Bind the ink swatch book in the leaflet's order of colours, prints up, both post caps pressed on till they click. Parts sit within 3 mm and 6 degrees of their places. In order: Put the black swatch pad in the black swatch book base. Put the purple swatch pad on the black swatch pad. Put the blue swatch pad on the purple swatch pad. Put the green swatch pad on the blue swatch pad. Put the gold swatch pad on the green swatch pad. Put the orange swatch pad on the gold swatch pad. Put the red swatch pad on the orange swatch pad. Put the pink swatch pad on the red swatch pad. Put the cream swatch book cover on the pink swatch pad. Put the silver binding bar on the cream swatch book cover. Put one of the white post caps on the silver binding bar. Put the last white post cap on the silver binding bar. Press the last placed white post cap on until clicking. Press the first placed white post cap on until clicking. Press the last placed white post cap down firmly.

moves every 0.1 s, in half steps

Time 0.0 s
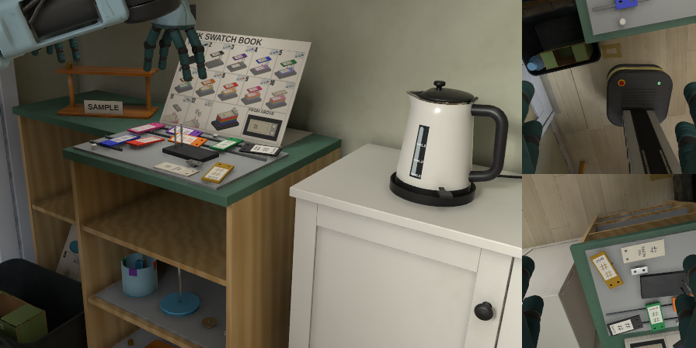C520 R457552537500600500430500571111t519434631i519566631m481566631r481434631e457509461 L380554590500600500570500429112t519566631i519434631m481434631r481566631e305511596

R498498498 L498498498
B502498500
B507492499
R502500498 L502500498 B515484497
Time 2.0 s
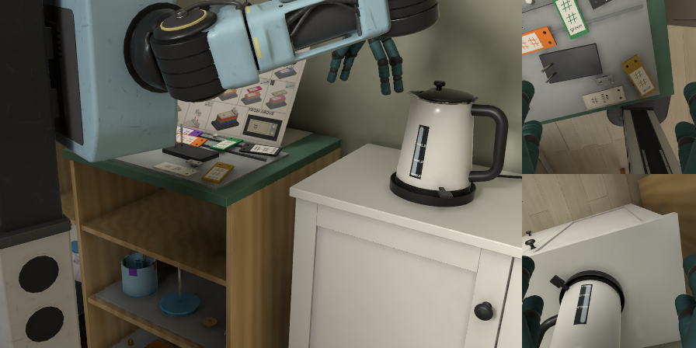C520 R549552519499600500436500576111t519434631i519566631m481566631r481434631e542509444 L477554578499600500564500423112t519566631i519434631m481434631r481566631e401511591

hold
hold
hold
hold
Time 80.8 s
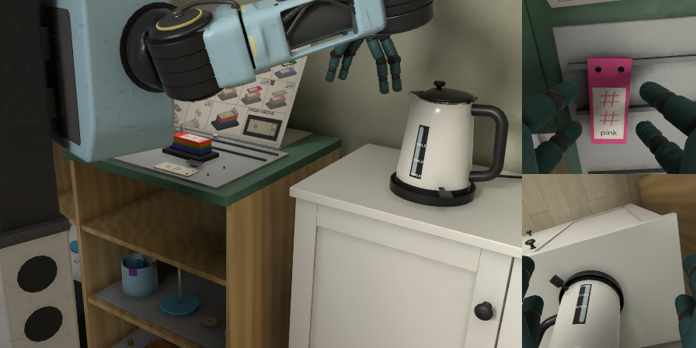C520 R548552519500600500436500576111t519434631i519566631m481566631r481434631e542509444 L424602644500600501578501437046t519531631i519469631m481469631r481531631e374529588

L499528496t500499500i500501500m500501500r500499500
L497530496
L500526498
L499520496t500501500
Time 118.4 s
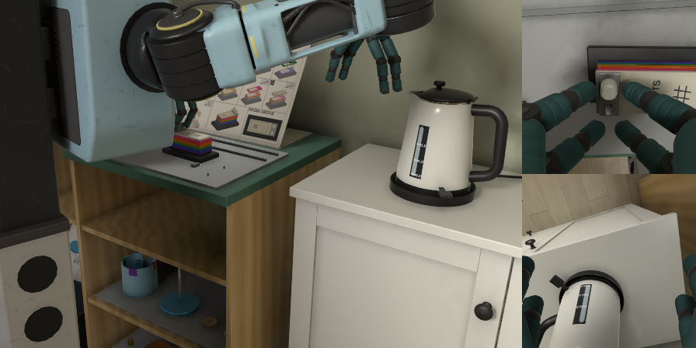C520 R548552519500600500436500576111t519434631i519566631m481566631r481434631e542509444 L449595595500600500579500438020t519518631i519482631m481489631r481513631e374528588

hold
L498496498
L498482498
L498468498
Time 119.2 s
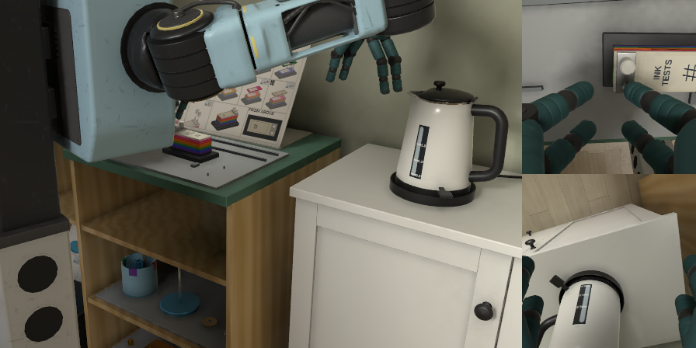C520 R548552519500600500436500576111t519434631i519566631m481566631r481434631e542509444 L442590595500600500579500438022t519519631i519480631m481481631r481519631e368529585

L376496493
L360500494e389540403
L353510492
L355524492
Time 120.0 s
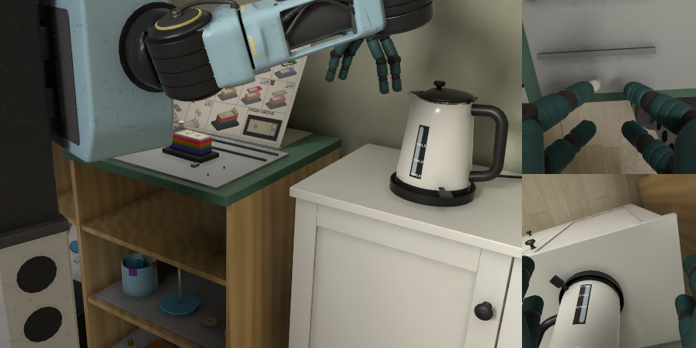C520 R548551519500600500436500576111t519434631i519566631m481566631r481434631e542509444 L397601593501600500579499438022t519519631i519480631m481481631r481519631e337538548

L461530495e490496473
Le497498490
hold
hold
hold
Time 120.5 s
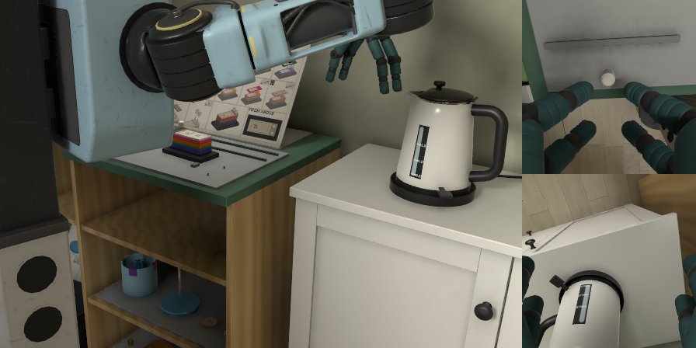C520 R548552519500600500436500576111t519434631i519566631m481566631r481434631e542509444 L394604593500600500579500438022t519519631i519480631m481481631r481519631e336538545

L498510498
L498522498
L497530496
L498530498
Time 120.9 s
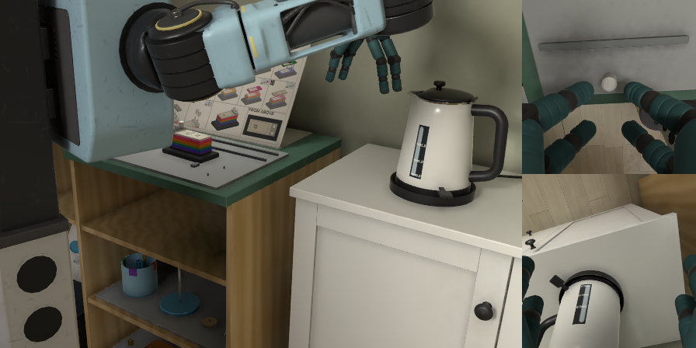C520 R548552519500600500436500576111t519434631i519566631m481566631r481434631e542509444 L394607593500600500579500438022t519519631i519480631m481481631r481519631e336538545

L500526498
L500518498
L500510498
hold
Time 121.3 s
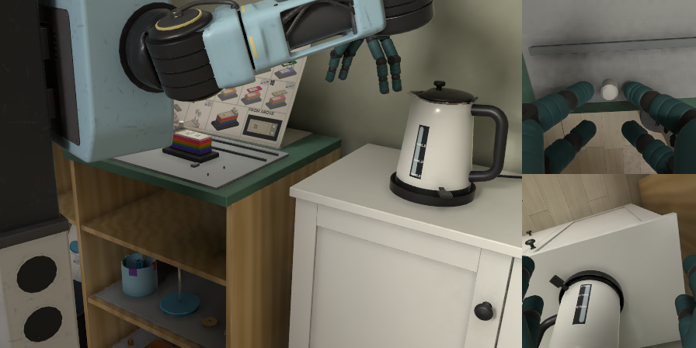C520 R548552519500600500436500576111t519434631i519566631m481566631r481434631e542509444 L394611593500600500579500438022t519519631i519480631m481481631r481519631e336537546

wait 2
Lt500495500i500505500m500505500r500495500
hold
Lt500495500i500505500m500505500r500495500
L499500496t500495500i500505500m500505500r500495500
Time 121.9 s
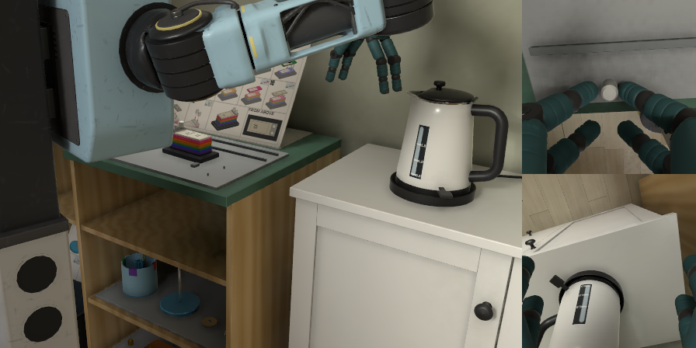C520 R548552519500600500436500576111t519434631i519566631m481566631r481434631e542509444 L394611593500600500579500438014t519514631i519484631m481486631r481515631e336537546

Lt500495500i500505500m500505500r500495500
Lt500495500i500505500m500505500r500495500
Lt500501500i500501500m500505500r500495500
Li500501499m500505500r500495500
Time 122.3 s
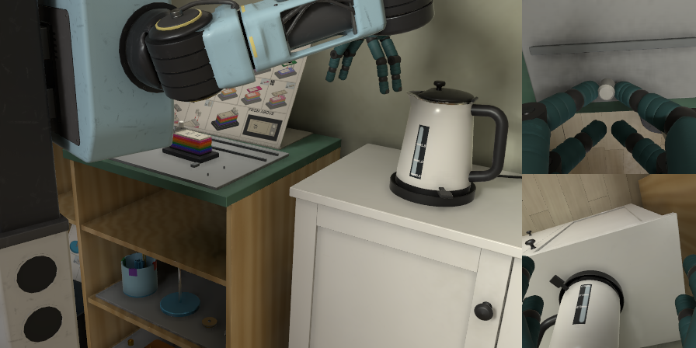C520 R548552519500600500436500576111t519434631i519566631m481566631r481434631e542509444 L394611593500600500579500438010t519511632i519485632m481491631r481509631e336537546

Lt500498499i500504498m500501499r500499499
Lt500493498i500509497m500505497r500495497
L500494498i500509497m500505497r500495497
L498484498e499504496
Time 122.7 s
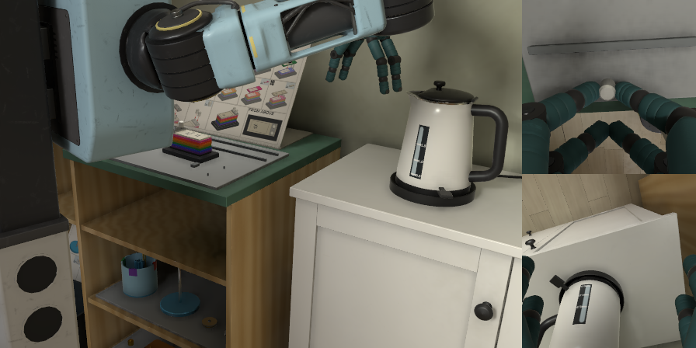C520 R548552519500600500436500576111t519434631i519566631m481566631r481434631e542509444 L394611593500600500579500438009t519511631i519486631m481493630r481507630e336537546

L502464498e499506494
L512440496e500504498
L531420494e506504515
L561408491e517498546
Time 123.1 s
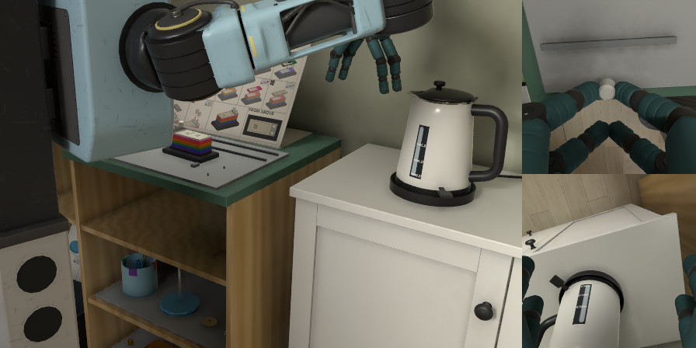C520 R548551519500600500436500576111t519434631i519566631m481566631r481434631e542509444 L395604593500600500579500438008t519511631i519486631m481494630r481507630e336538546

L593416489e534496582
L619434487e554486612
L635458485e574478627
L643478484
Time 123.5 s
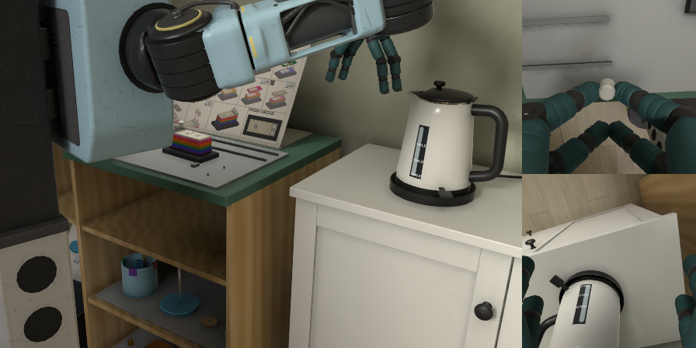C520 R548552519500600500436500576111t519434631i519566631m481566631r481434631e542509444 L414590591500600500579500438008t519511631i519486631m481494630r481507630e344536562

L641490482
L633496481
L611500484
L581504487
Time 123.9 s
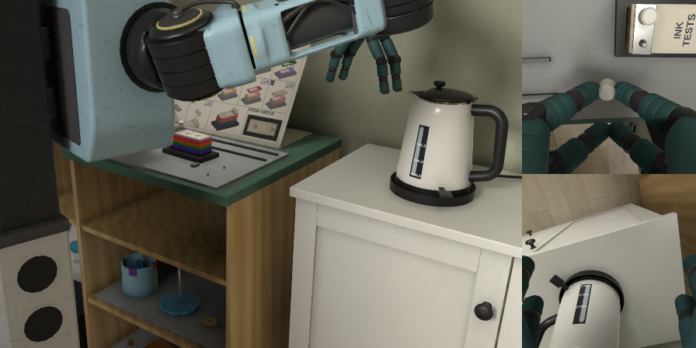C520 R548552519500600500436500576111t519434631i519566631m481566631r481434631e542509444 L437589589499600500579501438008t519511631i519486631m481494630r481507630e362530581

L549510491
L523516495
L508518497
hold
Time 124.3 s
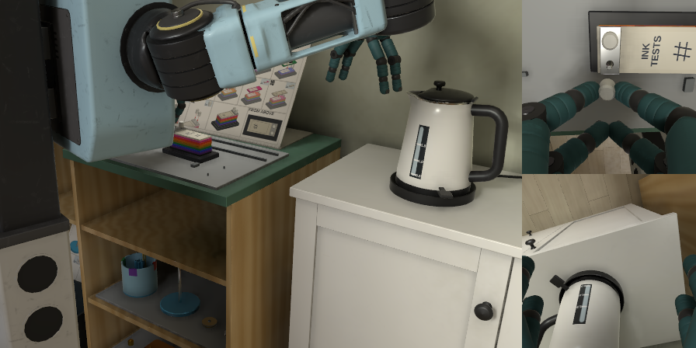C520 R548552519500600500436500576111t519434631i519566631m481566631r481434631e542509444 L444591588499600500579500438008t519511631i519486631m481494630r481507630e368529585

hold
hold
hold
L507500505
L514502512
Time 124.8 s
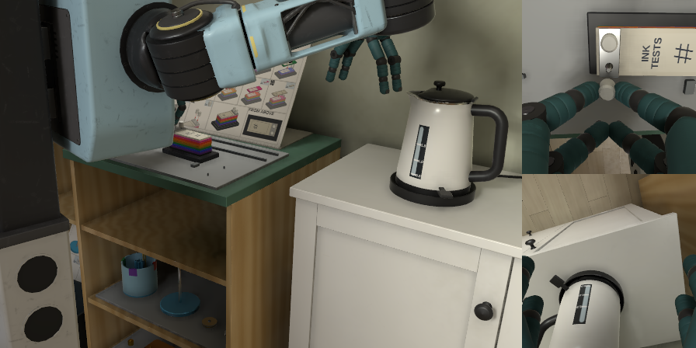C520 R548552519500600500436500576111t519434631i519566631m481566631r481434631e542509444 L444592589500600500579500438008t519511631i519486631m481494630r481507630e368529585

L514504512
L507506507
hold
L498504498
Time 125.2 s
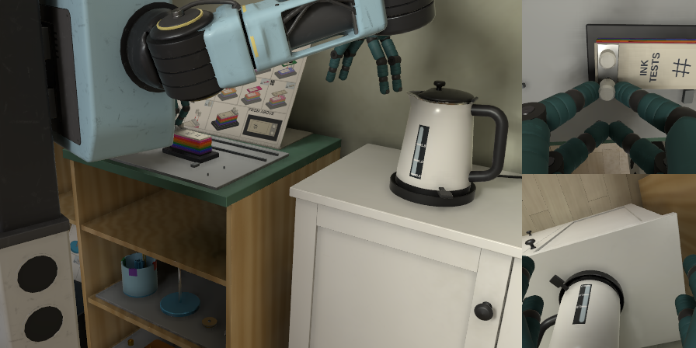C520 R548552519500600500436500576111t519434631i519566631m481566631r481434631e542509444 L446593591500600500579500438008t519511631i519486631m481494630r481507630e370528586

L497504496
L499506496
hold
hold
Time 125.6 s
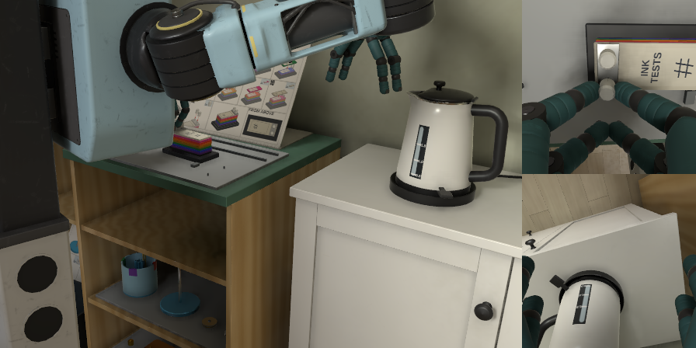C520 R548552519500600500436500576111t519434631i519566631m481566631r481434631e542509444 L446594590500600500579500438008t519510631i519486631m481494630r481507630e370529586

hold
hold
L500502498
L500506498
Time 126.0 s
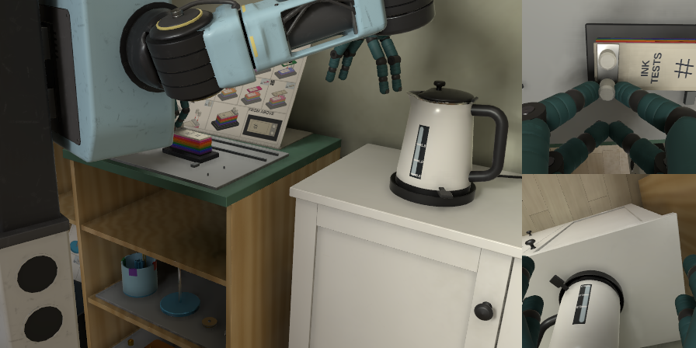C520 R548552519500600500436500576111t519434631i519566631m481566631r481434631e542509444 L446594590500600500579500438008t519510631i519486631m481494630r481507630e370529586

L500506498
hold
hold
hold
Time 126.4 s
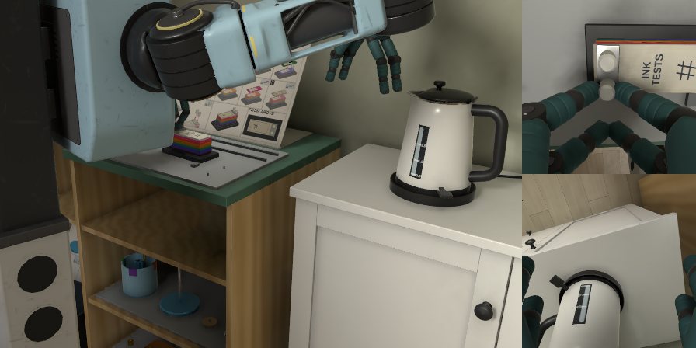C520 R548552519500600500436500576111t519434631i519566631m481566631r481434631e542509444 L446595590500600500579500438008t519510631i519486631m481494630r481507630e370529586

Lt500497499i500504499m500502499r500498499
Lt500501500i500501500m500500501r500501500
Lt500502500i500498500m500498500r500502500
Lt500504500i500496500m500496500r500504500
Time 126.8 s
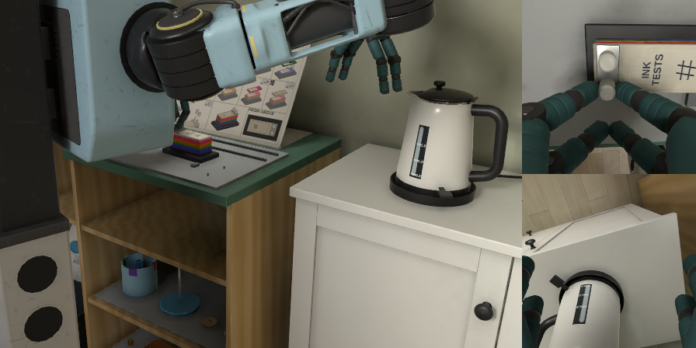C520 R548552519500600500436500576111t519434631i519566631m481566631r481434631e542509444 L446595590500600500579500438011t519512631i519485632m481493631r481508630e370529586

Lt500506500i500494500m500492500r500507500
Lm500492501r500507501
Lt500502500i500501500r500506501
Lm500496500
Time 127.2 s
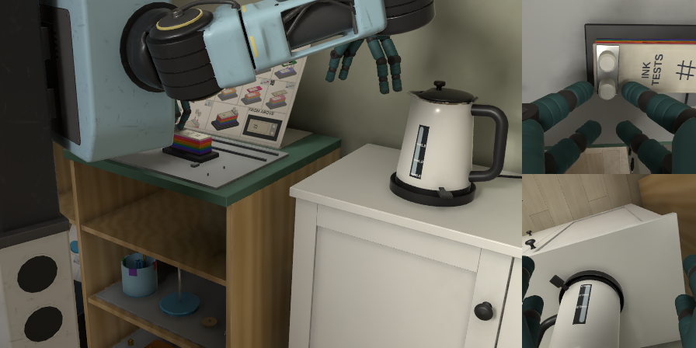C520 R548552519500600500436500576111t519434631i519566631m481566631r481434631e542509444 L446595590500600500579500438021t519517631i519480632m481485631r481515631e370529586

L498496498
L498488500
L498480500r500501500
L498474500
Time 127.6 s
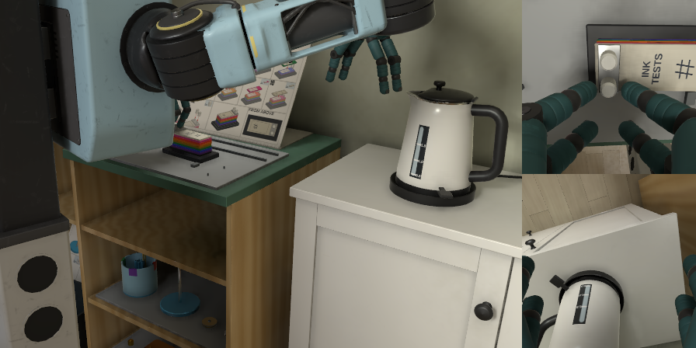C520 R548552519500600500436500576111t519434631i519566631m481566631r481434631e542509444 L446594591500600500579500438018t519517631i519483632m481483631r481516631e370529586

L498478498
hold
hold
hold
L500498498
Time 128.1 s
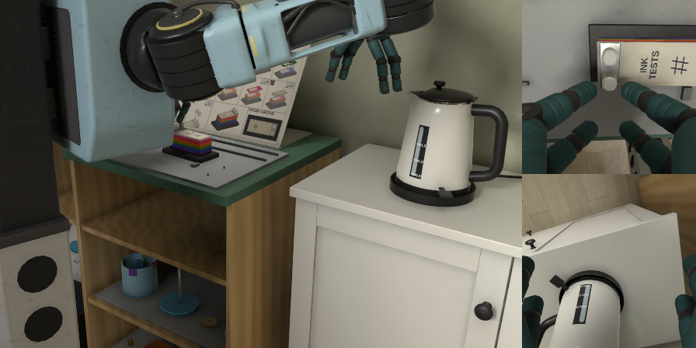C520 R548552519500600500436500576111t519434631i519566631m481566631r481434631e542509444 L446591591500600500579500438018t519517631i519483632m481483631r481517631e369528586

hold
Lt500494500i500506500m500504501r500495500
hold
Lt500494500i500506500m500505500r500495500
Lt500494500i500506500m500506500r500495500
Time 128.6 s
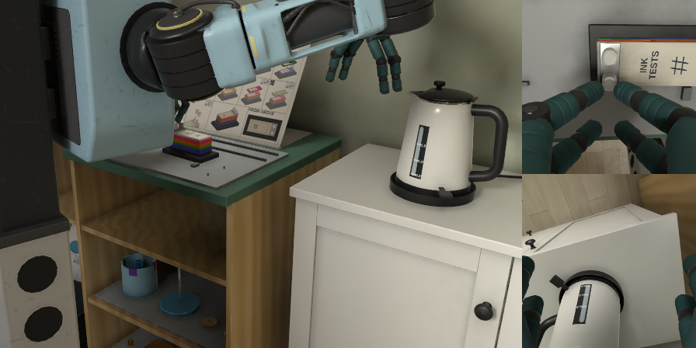C520 R548552519500600500436500576111t519434631i519566631m481566631r481434631e542509444 L446591591500600500579500438006t519511631i519489632m481487631r481512631e369528586

Lt500494500i500506500m500506500r500495500
Lt500494500i500506500m500506500r500495500
L500502498m500506500r500495500
L500510498t500495497i500508496m500507497r500494497
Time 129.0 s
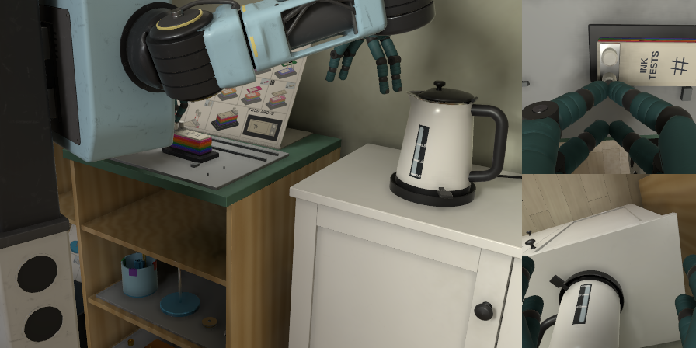C520 R548552519500600500436500576111t519434631i519566631m481566631r481434631e542509444 L446592591500600500579500438000t519506632i519492632m481493632r481507632e369528586

L500514498t500496498i500507497m500505498r500495498
L498514498t500496498i500507497
L498514498t500492497i500511495m500509496r500491496
L498516498
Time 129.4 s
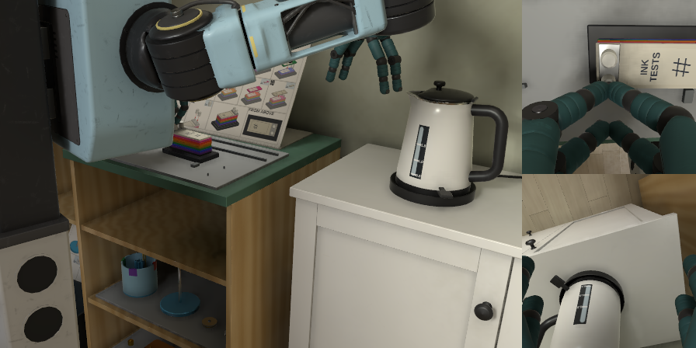C520 R548551519500600500436500576111t519434631i519566631m481566631r481434631e542509444 L446593591501600501579500438000t519505631i519493632m481494631r481506631e370529586

L498518498
hold
hold
L498504500
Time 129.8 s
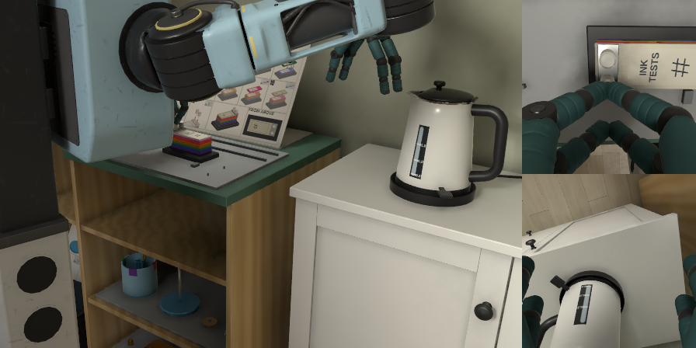C520 R548552519500600500436500576111t519434631i519566631m481566631r481434631e542509444 L446593591501600501579500438000t519505631i519493631m481494631r481506631e369529586

L498492502
L506486511
L515484520
L517488520i500512495m500509496r500491496
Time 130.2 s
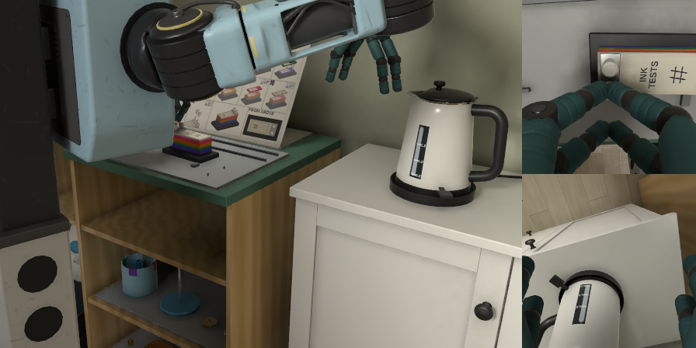C520 R548552519500600500436500576111t519434631i519566631m481566631r481434631e542509444 L447591593500600500579500438000t519504631i519493632m481494631r481506631e371528586

L514498516i500513494m500510495r500490495
L509508509t500492496i500515493m500512494r500488494
L505514503t500491496i500516493m500513494r500487494
L500514500t500490495i500517492m500514493r500486493
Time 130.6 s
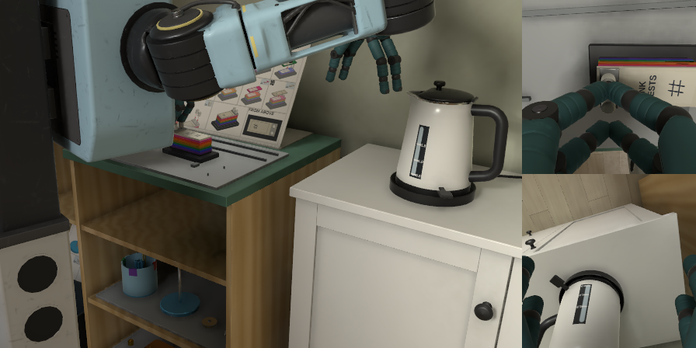C520 R548551519500600500436500576111t519434631i519566631m481566631r481434631e542509444 L449592595500600500579500438000t518505631i519494632m481495631r481506631e373528588

L498514498i500516493m500513494r500487494
L498516498t500493497i500511495m500508496r500492496
L498518498
L498518500
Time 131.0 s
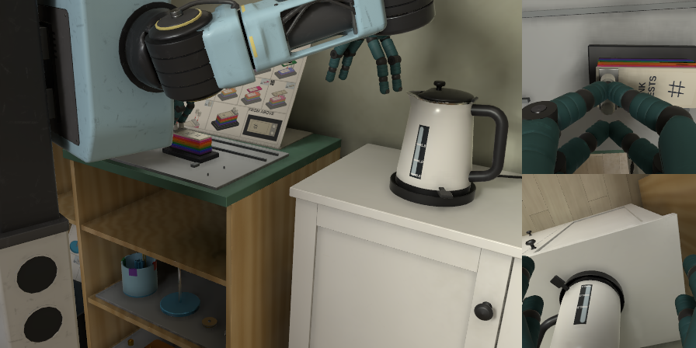C520 R548551519500600500436500576111t519434631i519566631m481566631r481434631e542509444 L449593595501600501579500438000t518504631i519493631m481494631r481506631e373528588

L498518500r500492497
hold
hold
L498506500t500495498i500510497m500506497r500493497
L498498500t500502500i500502499m500499499r500500499
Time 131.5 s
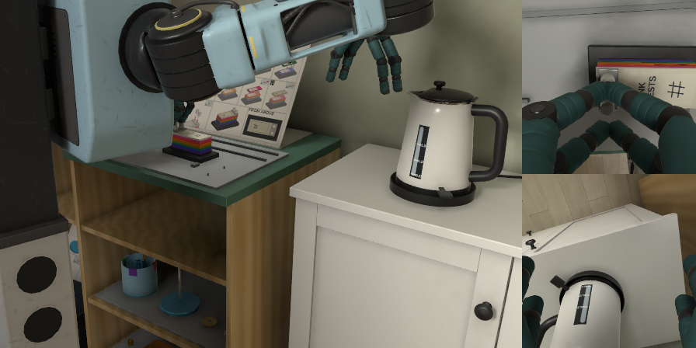C520 R548552519500600500436500576111t519434631i519566631m481566631r481434631e542509444 L449593595501600501579500438000t518505631i519493631m481494631r481506631e373528588

L498496500t500510500i500493500m500491500r500508500
Lt500512500i500489500m500489500r500511500
L497502496
L497510494t500505500
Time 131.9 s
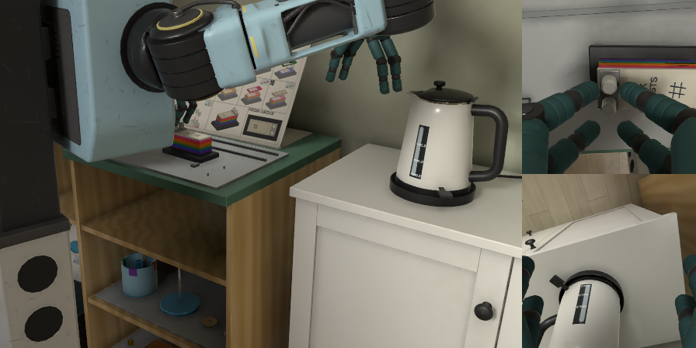C520 R548552519500600500436500576111t519434631i519566631m481566631r481434631e542509444 L449593595500600500579500438016t518516631i519484631m481484631r481516631e373528588

L497516496
L500518498
hold
L500506498
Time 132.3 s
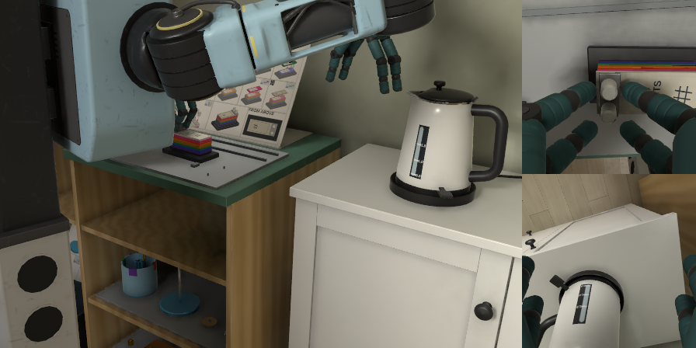C520 R548552519500600500436500576111t519434631i519566631m481566631r481434631e542509444 L449596595500600500579500438019t518517631i519482631m481483631r481517631e374529588

hold
hold
hold
Lt500495500i500506500m500505500r500496500
hold
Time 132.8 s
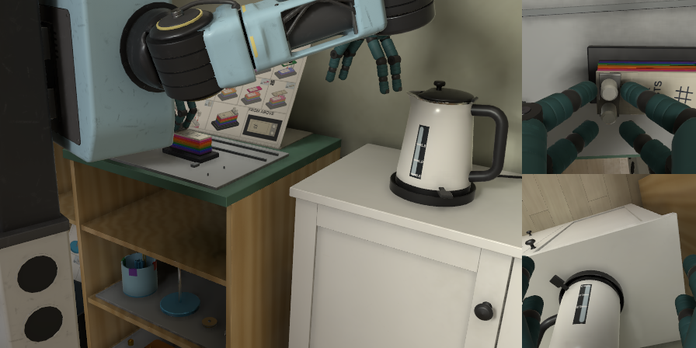C520 R548552519500600500436500576111t519434631i519566631m481566631r481434631e542509444 L449596595500600500579500438014t518515631i519485631m481485631r481516631e374529588

Lt500495500i500506500m500505500r500496500
Lt500495500i500506500m500505500r500496500
Lt500500499i500501499m500505500r500496500
Lt500501499m500505500r500496500
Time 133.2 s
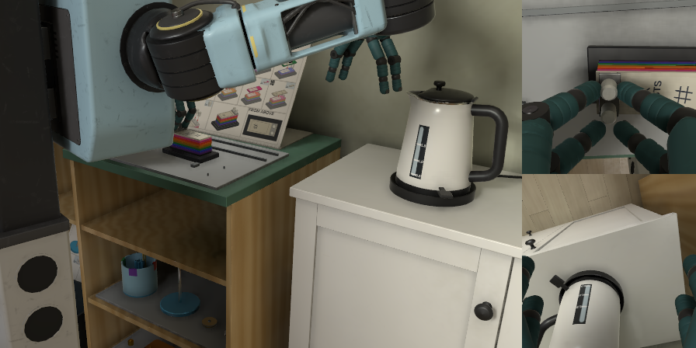C520 R548552519500600500436500576111t519434631i519566631m481566631r481434631e542509444 L449596595500600500579500438010t518513632i519487632m481490631r481512631e374529588

Lm500505500r500495500
Lm500505500
Li500501500r500495500
Lt500499500i500503499m500502499r500498499
Lt500496499i500507498m500506497r500494497
hold
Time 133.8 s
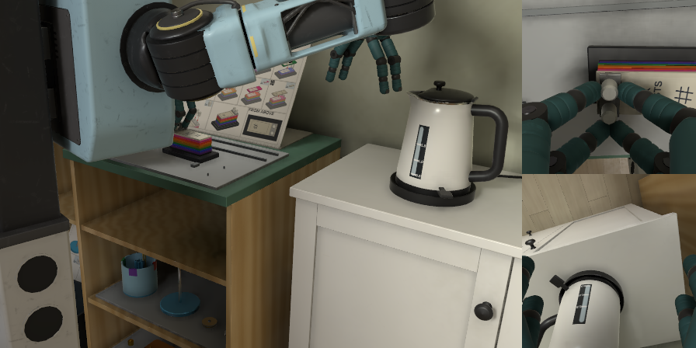C520 R548552519500600500436500576111t519434631i519566631m481566631r481434631e542509444 L449596595500600500579500438009t518513631i519488631m481495631r481507631e374529588

Lt500496499i500507497m500507497r500494497
L500494498
L500492498
Lm500506497
Li500507498
hold
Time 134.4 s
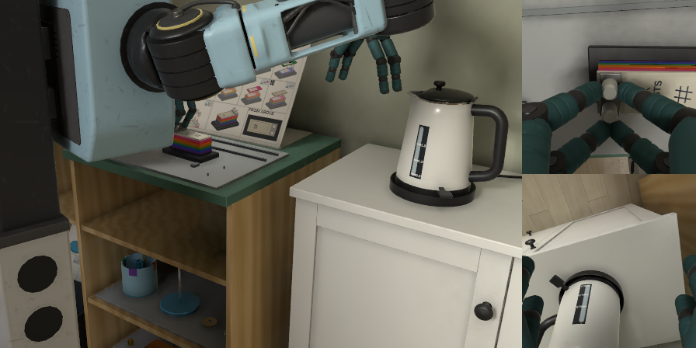C520 R548552519500600500436500576111t519434631i519566631m481566631r481434631e542509444 L449595595500600500579500438009t518513631i519488631m481495631r481507631e373529588

hold
Lt500498499i500503499m500503499r500497499
Lt500501500i500500499m500500501r500501500
Lt500502500i500498500m500498500r500502500
Lt500504500i500496500m500496500r500504500
Lt500505500i500494500m500489500r500508500
